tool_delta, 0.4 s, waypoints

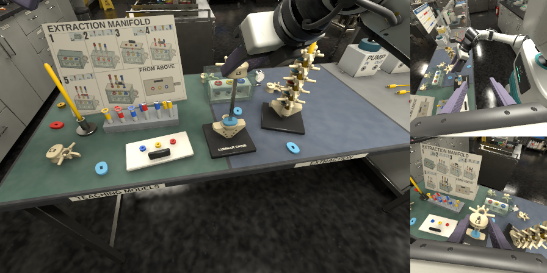R 74 196 405, -29 70 65, 92 1 40, 51. L -122 15 185, 71 69 12, 17 0 -98, 67. Base. Head 5 46. Camera 441, 0 72 69, 100 0 0

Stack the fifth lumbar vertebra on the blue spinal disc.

R441501557499501499490 L500500500 B500500500
